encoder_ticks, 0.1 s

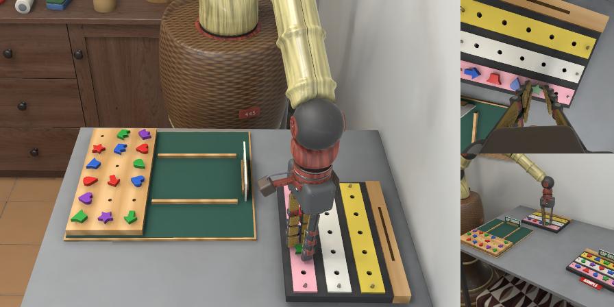R joints 10 43 23 61 0 54 -97, 760 -122 48, 0 0 -100, 100 -5 0, 28. Torso joints 268. Base. Camera 1393 -511 871, -72 28 -64, 35 94 1
2158,2532,2306,2737,2051,2658,949,28,268,0,0,2048

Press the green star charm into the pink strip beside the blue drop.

2156,2533,2305,2737,2045,2663,953,43,268,0,0,2048
